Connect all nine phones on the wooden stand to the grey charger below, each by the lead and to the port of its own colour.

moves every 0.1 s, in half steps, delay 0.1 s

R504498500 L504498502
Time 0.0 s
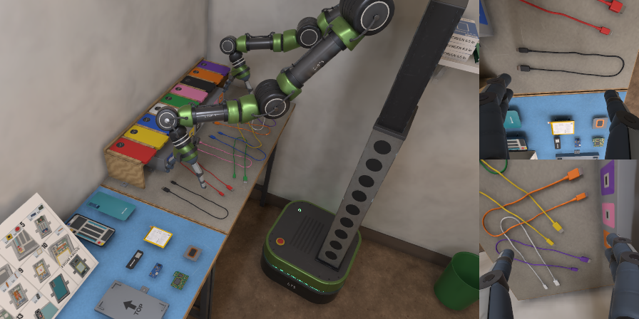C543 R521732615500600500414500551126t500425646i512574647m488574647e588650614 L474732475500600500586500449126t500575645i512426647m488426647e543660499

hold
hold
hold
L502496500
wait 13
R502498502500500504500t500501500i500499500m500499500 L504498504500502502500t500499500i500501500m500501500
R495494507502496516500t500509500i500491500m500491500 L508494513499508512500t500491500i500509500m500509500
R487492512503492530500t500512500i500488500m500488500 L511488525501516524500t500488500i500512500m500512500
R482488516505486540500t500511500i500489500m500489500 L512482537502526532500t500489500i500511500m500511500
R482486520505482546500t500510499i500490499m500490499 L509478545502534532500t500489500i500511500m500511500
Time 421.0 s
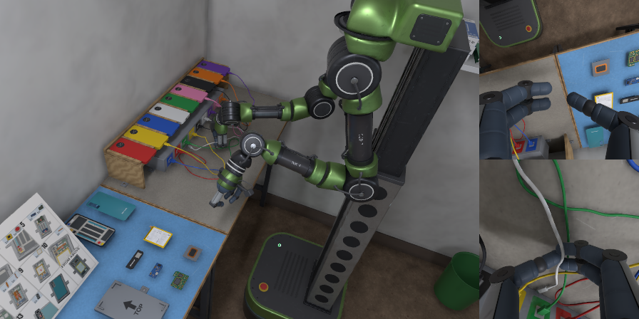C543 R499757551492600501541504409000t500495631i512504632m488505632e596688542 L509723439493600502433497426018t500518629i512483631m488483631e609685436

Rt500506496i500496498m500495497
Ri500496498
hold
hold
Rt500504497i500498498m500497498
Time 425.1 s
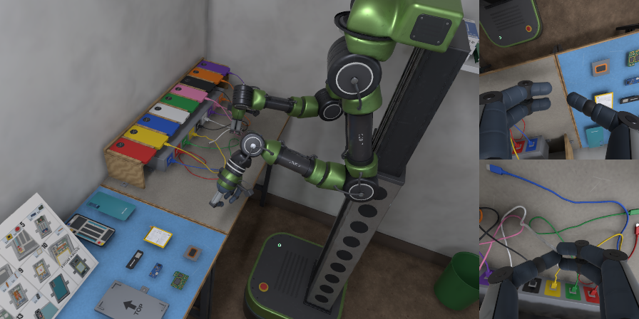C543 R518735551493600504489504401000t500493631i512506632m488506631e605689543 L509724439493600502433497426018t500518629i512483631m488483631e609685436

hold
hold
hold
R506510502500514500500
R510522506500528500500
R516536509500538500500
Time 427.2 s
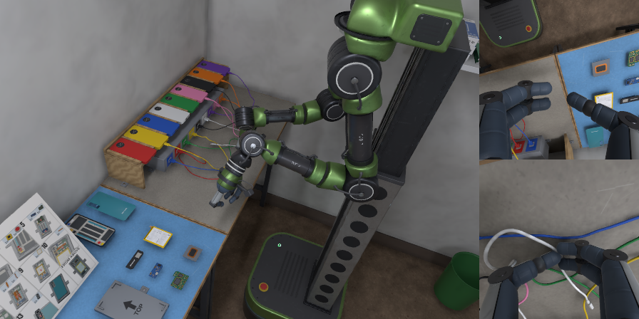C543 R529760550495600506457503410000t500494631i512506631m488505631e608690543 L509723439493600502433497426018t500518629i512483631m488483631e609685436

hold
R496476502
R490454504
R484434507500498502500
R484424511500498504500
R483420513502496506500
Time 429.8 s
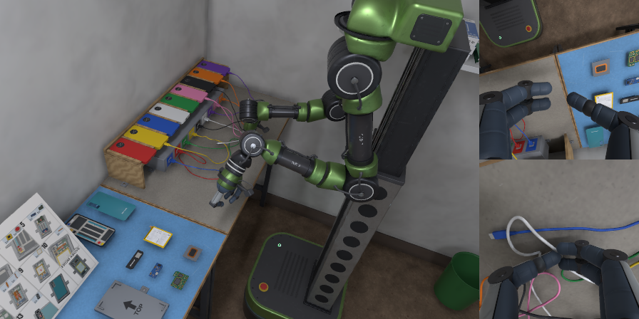C543 R533760563495600506454503411000t500494631i512506631m488505631e613690544 L509723439493600502433497426018t500518629i512483631m488483631e609685436

R480430497500498500500
R476418495
R470414493500494500500
R466414493500492500500
R460414492500488502500
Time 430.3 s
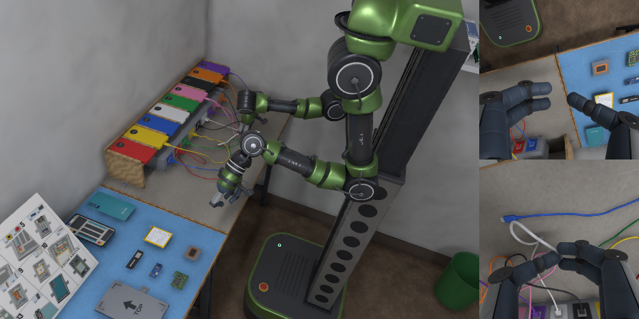C543 R528743562495600506456503410000t500494631i512506631m488505631e609690544 L509723439493600502433497426018t500518629i512483631m488483631e609685436

R456416490502484506500
R456418490504482508500
R456418492506480510500
R458416494506480512500
R458418496507482514500
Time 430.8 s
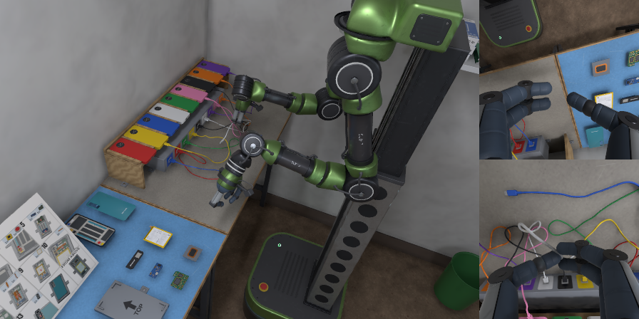C543 R519728560490599507466503406000t500494631i512506631m488505631e603689544 L509724439493600502433497426018t500518629i512483631m488483631e609685436

R464426497507482516500
R472438497507484516500
R484458499
hold
hold
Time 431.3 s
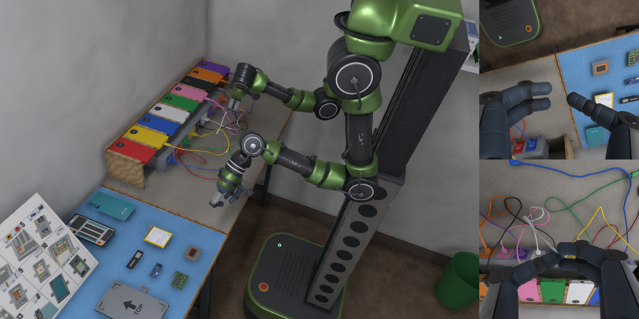C543 R513715560479597510476505403000t500494631i512506631m488505631e602689543 L509724439493600502433497426018t500518629i512483631m488483631e609685436

hold
hold
hold
R488502490
R473506481
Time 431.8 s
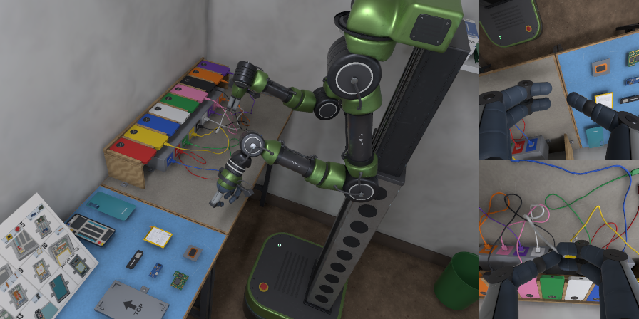C543 R512715560479597510476505403000t500494631i512506631m488505631e601689543 L509723439493600502433497426018t500518629i512483631m488483631e609685436

R459510472
R455510470
R453508468
R453502468
R459488470
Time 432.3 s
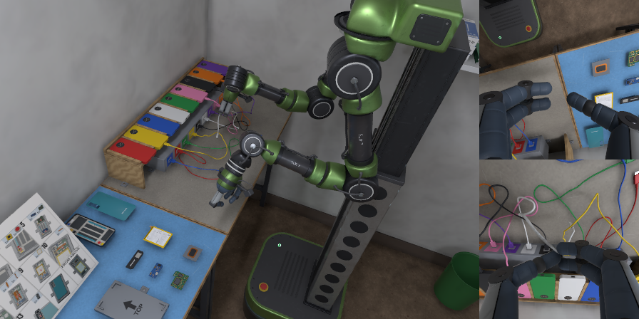C543 R502717554479597510476505403000t500494631i512506631m488505631e593687541 L509724439493600502433497426018t500518629i512483631m488483631e609685436

R467474477
R481462485
R492458492
R500468496
hold
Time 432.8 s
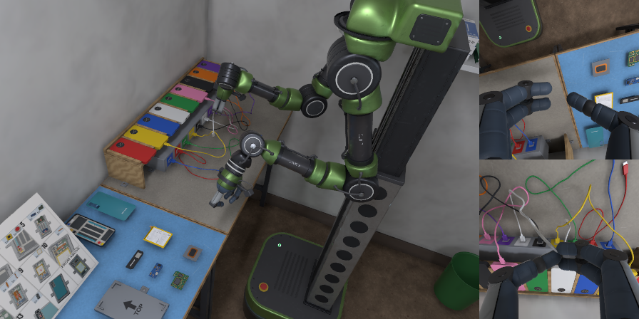C543 R498711551479597510476505403000t500494631i512506631m488505631e587685540 L509724439493600502433497426018t500518629i512483631m488483631e609685436

R502492500
hold
hold
hold
R484506493
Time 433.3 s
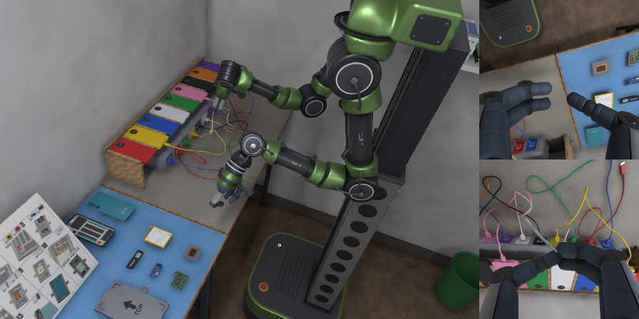C543 R498710550479597510476505403000t500494631i512506631m488505631e586685540 L509724439493600502433497426018t500518629i512483631m488483631e609685436

R464512487
R447516482
R437516480
R437514482
R445510484
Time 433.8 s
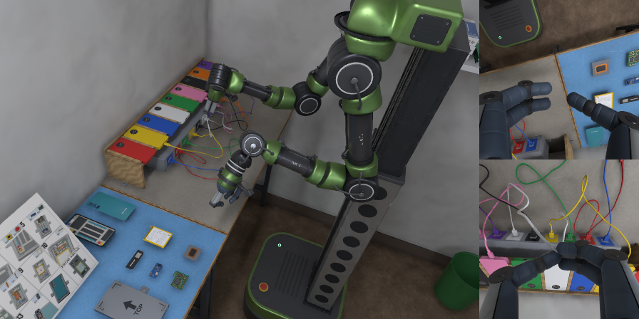C543 R487713547479597510476505403000t500494631i512506631m488505631e578681538 L509724439493600502433497426018t500518629i512483631m488483631e609685436

R464504491
hold
hold
R502498500
hold
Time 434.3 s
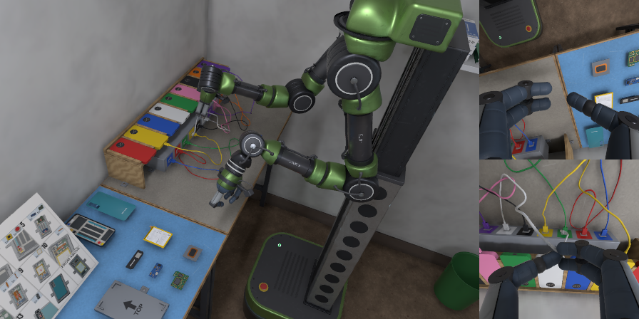C543 R483714546479597510476505403000t500494631i512506631m488505631e574679537 L509723439493600502433497426018t500518629i512483631m488483631e609685436

hold
hold
hold
hold
hold
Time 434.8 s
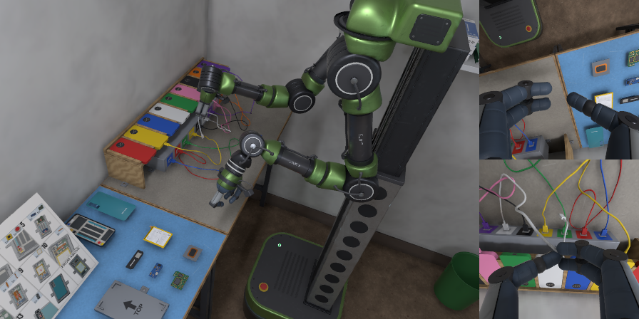C543 R483714546479597510476505403000t500494631i512506631m488505631e574679537 L509724439493600502433497426018t500518629i512483631m488483631e609685436

hold
hold
hold
hold
hold
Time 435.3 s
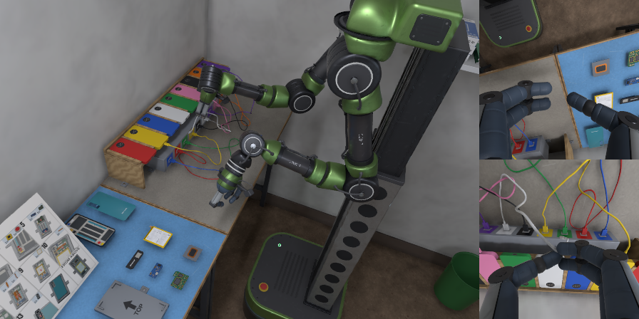C543 R483714546479597510476505403000t500494631i512506631m488505631e574679537 L509724439493600502433497426018t500518629i512483631m488483631e609685436

hold
hold
hold
hold
hold
